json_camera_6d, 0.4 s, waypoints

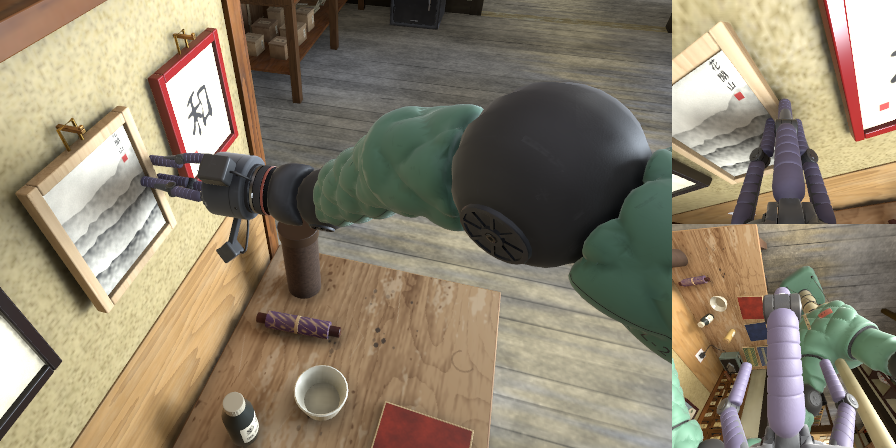R 410 -155 463, 3 71 70, 98 -15 12, 102. L -242 -68 652, -95 -15 26, 29 -68 67, 22. Camera 909, -2 -71 -70
{"right": {"position": [0.410, -0.155, 0.463], "rotation": [-0.190, -0.686, 0.702, 0.981, -0.152, 0.117], "gripper": 0.102}, "left": {"position": [-0.242, -0.068, 0.652], "rotation": [-0.072, -0.717, -0.693, 0.293, -0.680, 0.673], "gripper": 0.022}}

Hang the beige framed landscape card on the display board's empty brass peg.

{"right": {"position": [0.411, -0.155, 0.464], "rotation": [-0.190, -0.687, 0.701, 0.981, -0.151, 0.118], "gripper": 0.102}, "left": {"position": [-0.243, -0.069, 0.651], "rotation": [-0.077, -0.719, -0.690, 0.294, -0.678, 0.674], "gripper": 0.049}}
